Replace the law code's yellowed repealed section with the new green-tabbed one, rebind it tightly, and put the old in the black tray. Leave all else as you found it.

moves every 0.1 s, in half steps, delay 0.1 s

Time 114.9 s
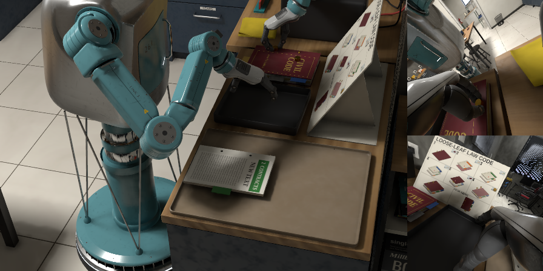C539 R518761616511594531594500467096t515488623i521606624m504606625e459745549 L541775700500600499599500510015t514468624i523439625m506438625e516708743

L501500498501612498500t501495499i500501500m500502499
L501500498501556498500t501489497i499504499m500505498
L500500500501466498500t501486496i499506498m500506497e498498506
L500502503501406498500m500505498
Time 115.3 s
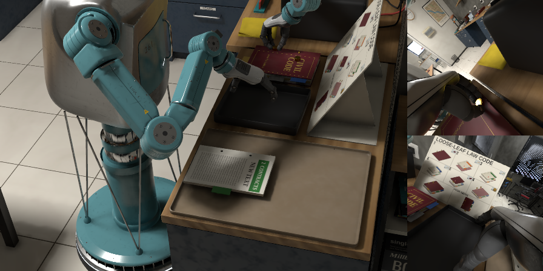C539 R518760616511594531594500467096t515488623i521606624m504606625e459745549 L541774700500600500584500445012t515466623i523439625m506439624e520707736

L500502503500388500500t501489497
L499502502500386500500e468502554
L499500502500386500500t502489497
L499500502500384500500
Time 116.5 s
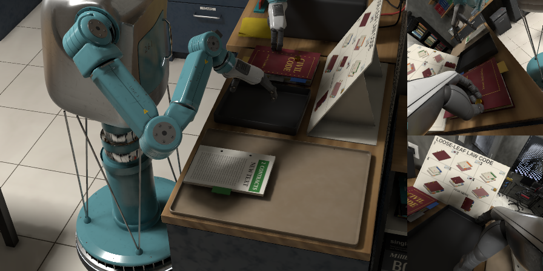C539 R518760616511594531594500467096t515488623i521606624m504606625e458745549 L541774700500600501487499599010t515465623i524440624m506440624e491704769

L501502498499600502500e564514452
L501502498500610500500
L501500498500614500500e576510428
L501500498500614500500
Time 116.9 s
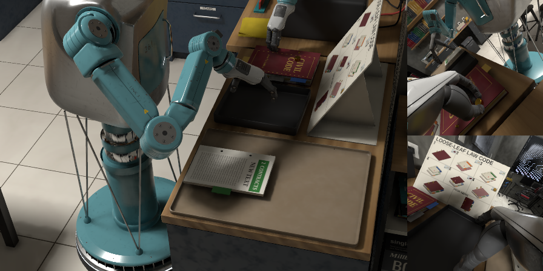C539 R518760616511594531594500467096t515488623i521606624m504606625e458745549 L541775700500600500548500588014t515467624i524438624m506438624e502706760

L501498498500614500500i500501500
L501498498502614501500i500502500e551500428
L501498498503612500500
L501500498501612498500t500501501i500499501m500501501
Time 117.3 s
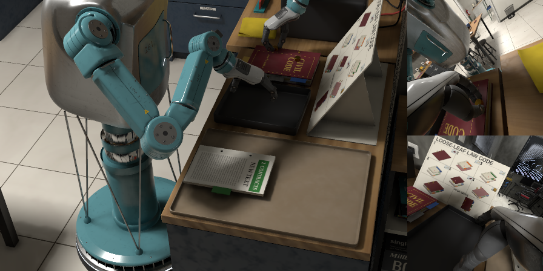C539 R518760616511594531594500467096t515488623i521606624m504606625e459745549 L541775700500600499597501522014t515467624i524439624m506438624e515708745

L500500497501614498500t500499500m500500501e523490457
L501500498501600498500t501493498i500501499m500502499
L500500500501522498500t501487496i499505498m500504498
L499500502503436500500t501487496m500505497
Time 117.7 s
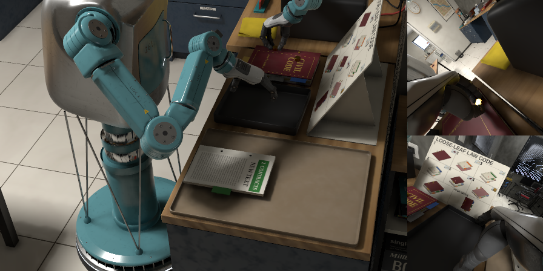C539 R518760616511594531594500467096t515488623i521606624m504606625e459745549 L541775700500600499584500446013t515467624i524439625m506439625e520706736

L500500503501394498500i499505499e483504533
L500500503500386500500
L499500502500386500500m499504499
L499500502500386500500m499505499
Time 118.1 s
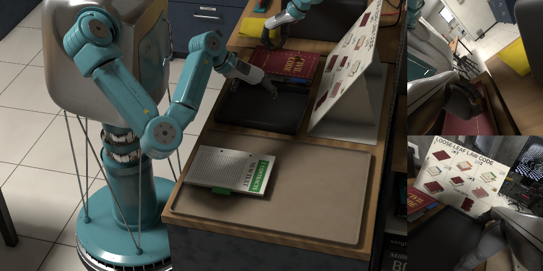C539 R518760616511594531594500467096t515488623i521606624m504606625e458745549 L542775700500600500600500504011t514465624i524440625m507440624e517708742

L499500502500384500500e445492574
L499500502500384500500
L499500502498384499500
L497500500498386499500
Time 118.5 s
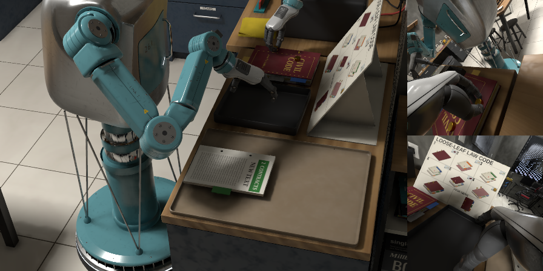C539 R518760616511594531594500467096t515488623i521606624m504606625e458745549 L541775700500600501564499577010t514465623i524440625m506440625e506707756

L498500499498390499500t503488496i499505498m500505498
L500500500500396500500
L500500500497428500500
L498500499496470499500
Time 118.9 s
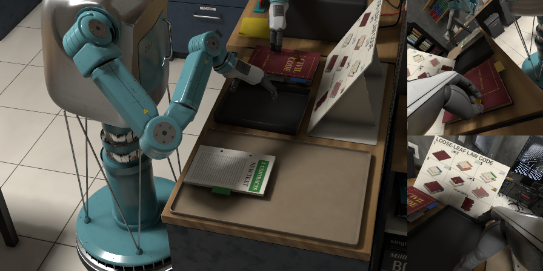C539 R518760616511594531594500467096t515488623i521606624m504606625e458745549 L541775700500600502490498599010t515465623i524440625m506440625e491704769

L500500500498494499500
hold
Lt502489497i499505499
L500500500500528500500t501495499i500502499m500502499
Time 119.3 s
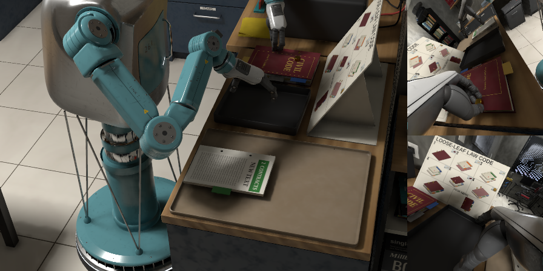C539 R518761616511594531594500467096t515488623i521606624m504606625e458745549 L541775700500600500476500597010t515465623i524440624m506440625e489703770

L501500498500568500500t500501500i500500499m500499500e543504474
L501502498500594500500i500499500
L501500498500606500500t500501500m500499500
L501500498502612501500
